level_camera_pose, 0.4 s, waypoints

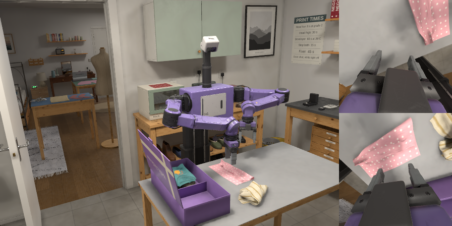R 318 679 1376, 0 100 0, 19 0 -98, 70. L 462 642 1552, -3 99 -11, -98 -1 19, 75. Base. Camera 786, -1 27 96, 100 5 0
R580670594500600500519500402070 L615660638497599489402499519075 B500500500

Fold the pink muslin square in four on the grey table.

R588672588501600500485500401063 L606666636499600493400499497065
